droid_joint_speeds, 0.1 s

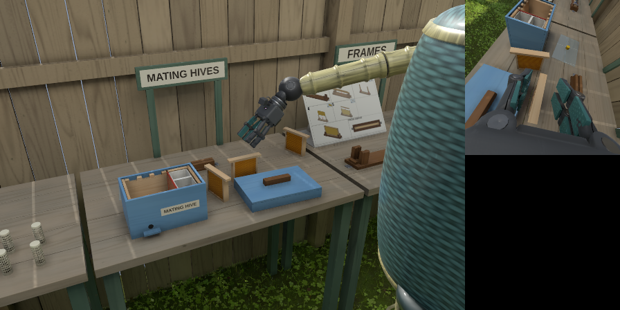R joints 85 56 79 101 119 36 -47, 785 -164 1023, 22 71 -67, 95 -30 -1, 48. Torso joints 791. Base. Camera -78 685 1553, 67 -60 -44, -67 -74 -2

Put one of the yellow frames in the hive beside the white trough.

[-0.01, 0.03, 0.01, -0.02, 0.04, 0.02, -0.07, 0.57, 0.000, 0.000, 0.000, 0.00]
